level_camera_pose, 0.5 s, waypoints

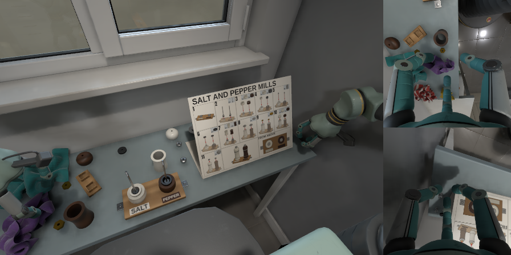R 462 528 473, -10 96 25, -99 -7 -12, 22, tips 0 -19 146, 16 10 147, -16 10 147. L -349 370 159, 0 100 1, 70 0 -71, 60, tips 0 38 147, 33 -19 147, -33 -19 146. Base. Head -21 44. Camera 584, 0 70 72, 100 0 0
R615632368490596525401493488022t500500500i500500500m500500500 L413592290500600501570500429060t500500500i500500500m500500500 B500500500 E500500

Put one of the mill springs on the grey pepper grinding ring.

R611637384491596526405499470022t500499500i500500499m500500499 Lm500500501
